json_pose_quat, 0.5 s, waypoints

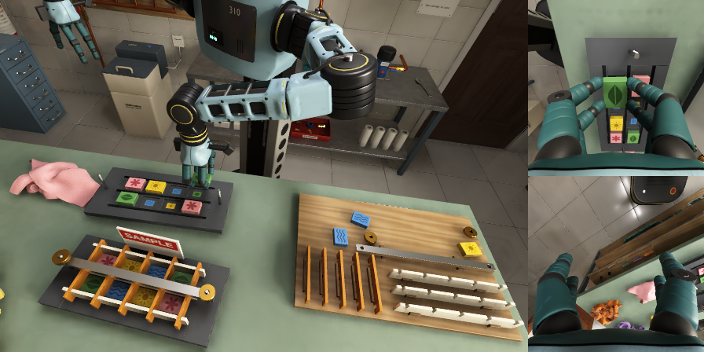R 384 -362 1095, 0 0 -100, 0 100 0, 112, tips 19 -66 131, 19 66 131, -19 66 131, -19 -66 131. L 417 172 951, -2 1 -100, 86 51 -1, 29, tips 18 21 131, 19 -24 131, -19 -23 131, -19 22 131. Base. Camera 715 554 1500, -56 -36 -75, -61 79 7
{"right": {"position": [0.384, -0.362, 1.095], "rotation": [0.001, 0.000, -1.000, 0.000], "gripper": 0.112, "thumb": [0.019, -0.066, 0.131], "index": [0.019, 0.066, 0.131], "middle": [-0.019, 0.066, 0.131], "ring": [-0.019, -0.066, 0.131]}, "left": {"position": [0.417, 0.172, 0.951], "rotation": [0.009, -0.496, -0.868, -0.001], "gripper": 0.029, "thumb": [0.018, 0.021, 0.131], "index": [0.019, -0.024, 0.131], "middle": [-0.019, -0.023, 0.131], "ring": [-0.019, 0.022, 0.131]}, "base": [0.000, 0.000, 0.000]}

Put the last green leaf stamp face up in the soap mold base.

{"right": {"position": [0.383, -0.361, 1.096], "rotation": [0.000, 0.000, -1.000, 0.000]}, "left": {"position": [0.426, 0.153, 0.910], "rotation": [0.000, -0.495, -0.869, 0.000], "gripper": 0.014, "thumb": [0.018, 0.008, 0.127], "index": [0.019, -0.007, 0.126], "middle": [-0.019, -0.006, 0.126], "ring": [-0.019, 0.007, 0.126]}}
